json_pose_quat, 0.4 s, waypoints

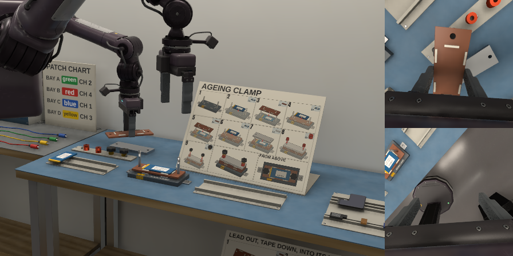R 412 -236 295, 0 0 -100, 0 -100 0, 110. L 472 259 86, 0 0 -100, 7 100 0, 55. Base. Camera -67 -1270 549, 44 86 -27, 89 -45 4
{"right": {"position": [0.412, -0.236, 0.295], "rotation": [0.000, 1.000, 0.000, -0.001], "gripper": 0.110}, "left": {"position": [0.472, 0.259, 0.086], "rotation": [0.001, 0.037, 0.999, 0.001], "gripper": 0.055}, "base": [0.000, 0.000, 0.000]}

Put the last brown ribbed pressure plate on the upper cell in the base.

{"right": {"position": [0.413, -0.237, 0.295], "rotation": [0.000, 1.000, 0.000, 0.000]}, "left": {"position": [0.479, 0.114, 0.110], "rotation": [0.001, 0.275, 0.962, -0.002], "gripper": 0.048}}
